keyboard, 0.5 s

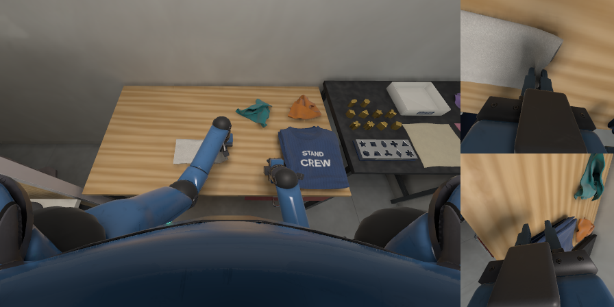R 182 747 321, -1 82 58, -1 -58 82, 31. L -37 819 447, -1 100 6, 100 1 1, 13. Base. Head 0 63. Camera 1663, 0 89 46, 100 0 0

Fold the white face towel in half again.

L> a30 r34 s1 i4 l8 x6
